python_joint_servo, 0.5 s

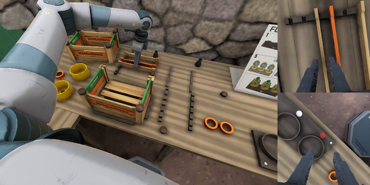R joints 99 84 -77 131 -75 105 9, 385 -440 217, 0 0 -100, -65 76 0, 46. L joints 95 37 -105 87 -90 85 -35, 673 284 55, -1 14 -99, 100 10 0, 27. Torso joints 684. Base. Head 24 53. Camera 122 28 560, 54 24 -80, 40 -92 0
right.servo_j([1.731, 1.463, -1.350, 2.279, -1.305, 1.840, 0.152])
right.gripper.move(0.046)
left.servo_j([1.652, 0.652, -1.832, 1.514, -1.579, 1.476, -0.615])
left.gripper.move(0.027)
torso.move(0.684)
base.move(0.000, 0.000, 0.000)
head.move(0.412, 0.932)

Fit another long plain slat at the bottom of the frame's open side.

left.servo_j([1.618, 0.649, -1.840, 1.509, -1.605, 1.445, -0.609])
